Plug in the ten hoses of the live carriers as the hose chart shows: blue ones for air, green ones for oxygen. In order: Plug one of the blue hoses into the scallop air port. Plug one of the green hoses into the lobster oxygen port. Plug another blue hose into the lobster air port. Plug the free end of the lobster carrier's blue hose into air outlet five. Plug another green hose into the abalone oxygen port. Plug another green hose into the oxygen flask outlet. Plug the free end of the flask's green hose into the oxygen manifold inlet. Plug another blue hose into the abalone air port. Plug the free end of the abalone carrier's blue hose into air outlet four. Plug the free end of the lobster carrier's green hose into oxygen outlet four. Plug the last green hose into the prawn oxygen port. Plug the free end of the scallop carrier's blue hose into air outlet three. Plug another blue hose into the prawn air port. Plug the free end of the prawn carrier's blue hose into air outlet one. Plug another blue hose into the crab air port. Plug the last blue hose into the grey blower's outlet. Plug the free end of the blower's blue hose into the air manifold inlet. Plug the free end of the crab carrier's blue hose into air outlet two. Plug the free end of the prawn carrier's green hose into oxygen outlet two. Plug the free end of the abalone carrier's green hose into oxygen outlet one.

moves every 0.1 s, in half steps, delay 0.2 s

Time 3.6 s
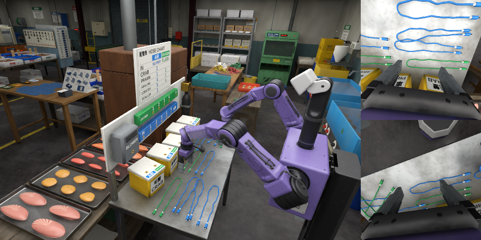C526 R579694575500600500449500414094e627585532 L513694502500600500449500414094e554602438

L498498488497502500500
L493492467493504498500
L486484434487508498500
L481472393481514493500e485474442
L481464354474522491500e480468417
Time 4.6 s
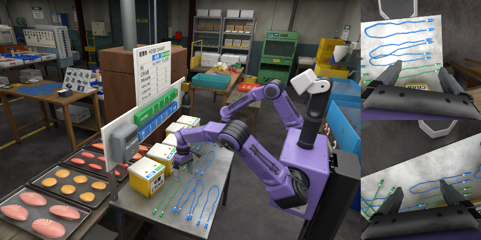C526 R579694575500600500449500414094e627585532 L509685468506598479434488426094e550595421

L539444276463570466500e509504328
L543452294467578467500e516520327
L542460318470584470500e521538336
L536468347474588475500e524554346
L526474376476588481500e523570363
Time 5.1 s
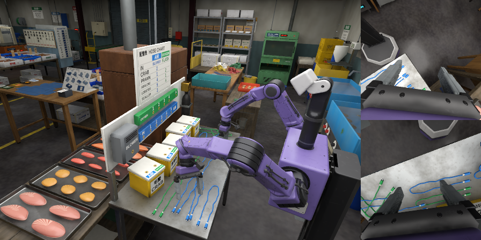C526 R579694575500600500449500414094e627585532 L516674424510588454407492465094e551593388

L516480408478586487500e523576381
L510484434481580493500e520578402
L504486458484572500500e518574422
L499486474487562503500e514568439
L497486487490550506500e509558455
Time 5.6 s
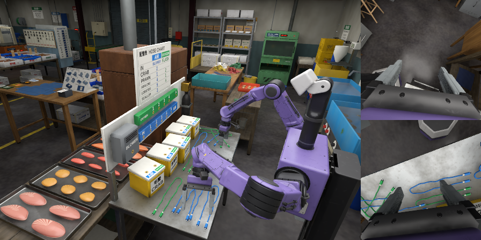C526 R579694575500600500449500414094e627585532 L520670403488581442403501522094e556606359

L498490494492536506500
L499492498495522504500
hold
hold
hold
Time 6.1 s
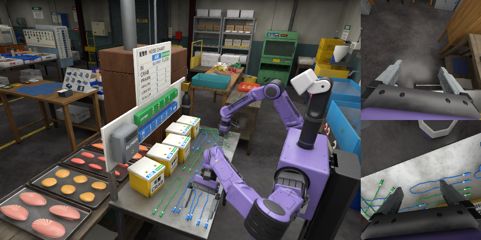C526 R579694575500600500449500414094e627585532 L520668400468577445413500550094e558617350

L500500500
R497502497498500501500
R488510489495500504500
R471522472489500512500
R452538452483502520500
R432548429475504529500
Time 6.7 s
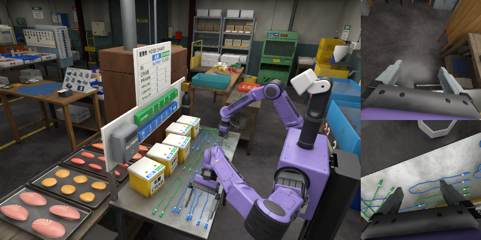C526 R578694574499600499449498414094e627585532 L520668400468577445414500550094e558618350

R413552409468508537500
R394548393461514546500
R379534385456524553500
R371514387452534558500
R365490402449546561500
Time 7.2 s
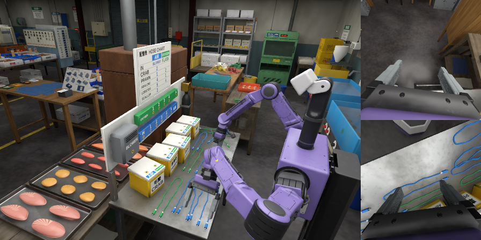C526 R563704558477595481449471419094e628590542 L520668400468577445414500550094e558618350

R368464431448560559500
R376440471449572554500
R397426521449586545500
R426424573450596534500e591616596
R467438625450604518500e608624587
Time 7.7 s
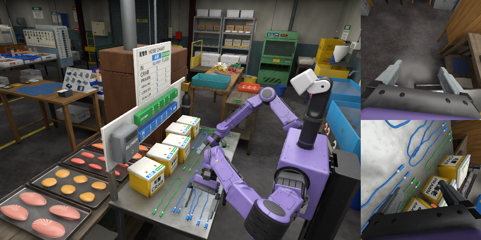C526 R537700543435569469445429456094e634604562 L520668400468577445414500550094e558618349

R517468663450606500500e622628573
R576506680449600477500e633624555
R629540669447588459500e640616536
R672558635442568444500e645598517
R700560591436546439500e642578501
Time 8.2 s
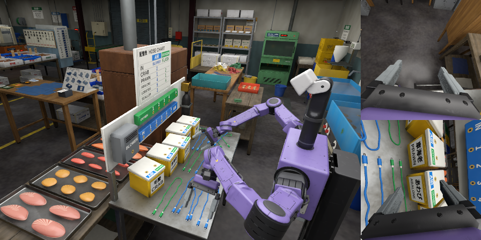C526 R536692568420561501441422522094e654627578 L520668400468577445414500550094e558618349

R709542546430524442500e639556485 Le498500501
R706512509426506453500e630534471
R693478484426494465500e622516465
R676448469431486480500e611504461
R654426462437482490500e599496459
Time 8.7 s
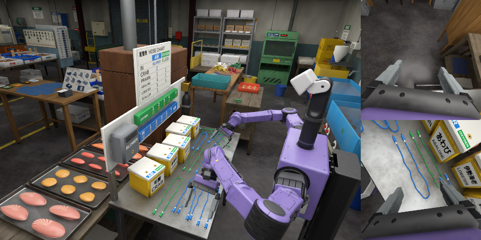C526 R574701583448584486431468564094e682642578 L520667400468577445414500550094e558618350

R631412460445480500500e583484459 Le498498501
R608408461453480506500e566478463
R587414466462482508500e551474467 Le501500502
R565422474471484509500e536476475
R544442481478488508500
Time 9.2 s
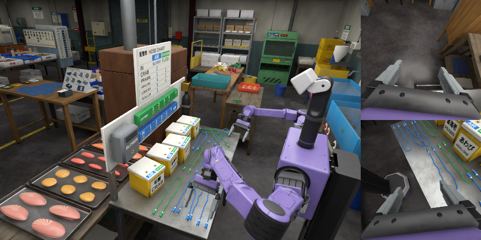C526 R603686576455573449422496563094e702641570 L520668400468577445414500550094e558618350

R527462488
hold
hold
hold
hold
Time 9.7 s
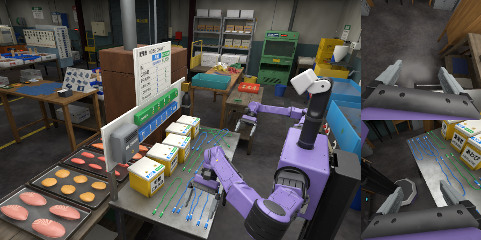C526 R610677573455565438419500558094e708638566 L520668400468577445414500550094e558617350

B500500499
B500500493
B500500482
B500500470
L500500503500502500500 B500500459
B500500450
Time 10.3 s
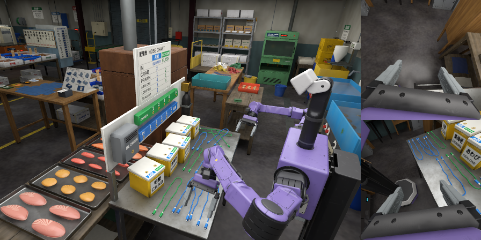C526 R612677573454564439420500560094e710638565 L519668402467577445415500552094e556618351

R503500500 L500500503 B500500441
R503500500 B500500433
B500500426
L502498501 B500500420
B500500416
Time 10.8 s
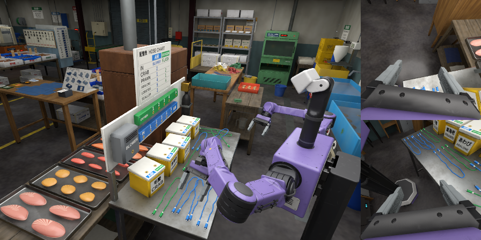C526 R636677578444564448432500573094e730638552 L513668426457577452426500567094e541618369

R503500499 B500500413
B500500412
L500500500 B500500412
B500500413
B500500416
